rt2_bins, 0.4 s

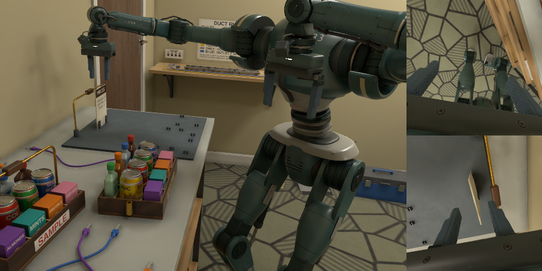R 401 -621 1023, 1 0 -100, 66 -75 0, 45. L 321 145 1092, 0 0 -100, 0 -100 0, 110. Base. Camera 999 599 1304, -64 -69 -35, -75 66 6

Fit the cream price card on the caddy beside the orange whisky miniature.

0 127 124 128 129 128 129 151 128 128 128 128 128 128 0 128 128 128
